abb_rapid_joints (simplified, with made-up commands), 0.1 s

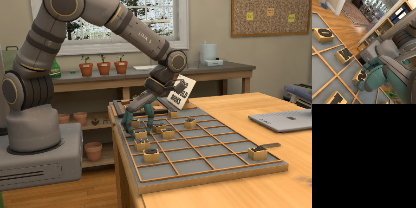R joints 47 31 49 108 -22 90 -171, 342 -56 40, 0 1 -100, -100 -8 0, 29, tips 12 19 104, 18 60 105, 4 61 105. Torso joints 533. Base. Camera 224 -803 297, 21 95 -23, 97 -23 -4
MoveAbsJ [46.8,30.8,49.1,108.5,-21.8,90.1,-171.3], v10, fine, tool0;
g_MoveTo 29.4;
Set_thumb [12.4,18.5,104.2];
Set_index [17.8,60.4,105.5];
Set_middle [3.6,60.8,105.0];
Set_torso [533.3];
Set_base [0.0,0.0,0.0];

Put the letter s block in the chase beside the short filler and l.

MoveAbsJ [47.0,30.5,49.3,108.4,-21.7,90.4,-171.4], v20, fine, tool0;
g_MoveTo 14.7;
Set_thumb [13.4,31.6,101.1];
Set_index [17.6,52.0,104.0];
Set_middle [3.7,57.0,103.8];
